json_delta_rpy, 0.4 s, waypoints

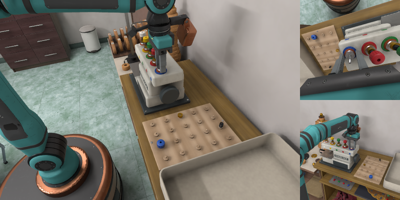R 581 -162 190, 0 0 -100, 24 97 0, 35. Camera 300 -634 530, 32 67 -67, 87 -49 -8

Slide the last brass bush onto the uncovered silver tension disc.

{"arm": {"position": {"x": 0.3, "y": 0.0, "z": 10.2}, "grip": 0.37}}
